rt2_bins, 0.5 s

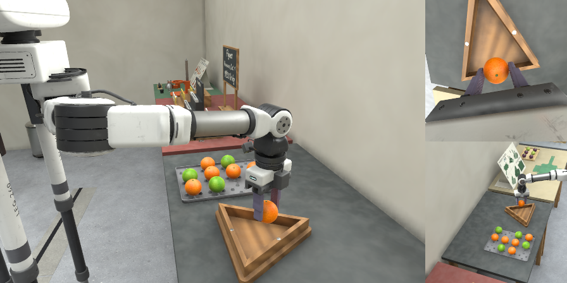R 723 -222 908, 0 0 -100, 82 57 0, 52. Base. Camera 516 -804 1325, 13 92 -37, 99 -14 -2

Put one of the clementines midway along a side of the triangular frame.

0 128 124 121 128 128 126 140 128 128 128
